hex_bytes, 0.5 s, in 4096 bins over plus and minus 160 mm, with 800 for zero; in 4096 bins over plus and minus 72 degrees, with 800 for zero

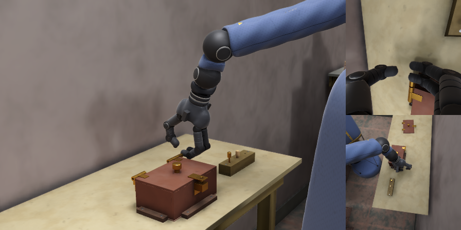R 13 472 1312, -30 92 23, 73 38 -57, 24, tips 0 -24 159, 15 23 160, -15 23 160. Base. Camera 562, -1 26 96, 100 2 0

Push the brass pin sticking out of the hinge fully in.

7EC7FF7FB800800800D3C8007E580A80082680080081F7FB800800800
